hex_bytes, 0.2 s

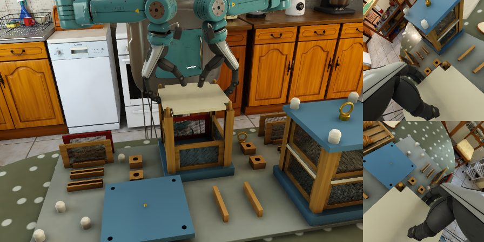R -41 325 778, 50 86 11, -85 51 -13, 70, tips 15 5 125, 21 89 125, 5 89 125. L 88 329 799, -41 91 -5, -90 -41 -16, 71, tips 15 -4 124, 21 -90 125, 5 -90 125. Base. Camera 591, -1 48 88, 100 3 0

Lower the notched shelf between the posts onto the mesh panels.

7FD8078088008008006EB8008008008008008008008008008047FC8018008008006AD800800800800800800800800800800800800
